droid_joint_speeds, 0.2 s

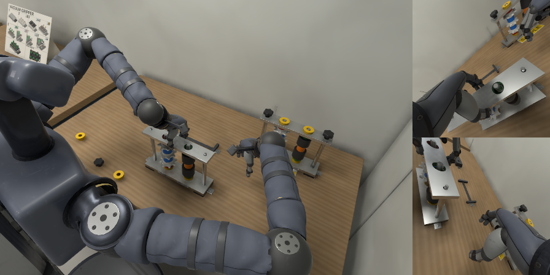R joints 106 65 -108 103 107 -49 -19, 540 -261 163, 1 0 -100, 64 77 1, 73, tips 15 3 124, 24 91 125, 7 91 125, -10 40 66, -21 39 59. L joints 116 9 -105 115 75 -86 115, 442 -31 190, 0 3 -100, -99 -15 0, 50, tips 15 -14 125, 24 -79 126, 6 -78 126, -10 -43 56, -22 -42 51. Torso joints 645. Camera -29 -520 849, 58 44 -69, 64 -77 4

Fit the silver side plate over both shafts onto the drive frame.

[0.00, -0.01, 0.00, -0.01, 0.00, 0.00, 0.00, 0.24, 0.000, 0.000, 0.000, 0.000, 0.000, 0.000, 0.000, 0.000, 0.000, 0.000, 0.000, 0.000, 0.000, 0.000, 0.000, -0.02, 0.00, -0.01, 0.00, -0.02, 0.01, 0.00, 0.64, -0.006, 0.078, 0.023, 0.002, -0.032, 0.008, 0.002, -0.049, 0.017, 0.000, 0.000, 0.000, 0.000, 0.000, 0.000, 0.000]
